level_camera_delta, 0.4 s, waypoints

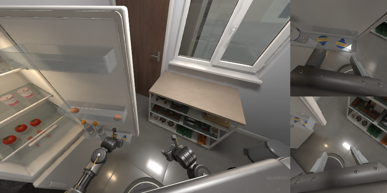R 154 714 222, -20 87 44, 90 -2 43, 73. L -218 814 318, 3 89 46, 97 8 -21, 76. Base. Camera 975, 0 70 72, 100 0 0

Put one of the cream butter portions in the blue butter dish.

R501500500 L517523562494509497500 B500500499
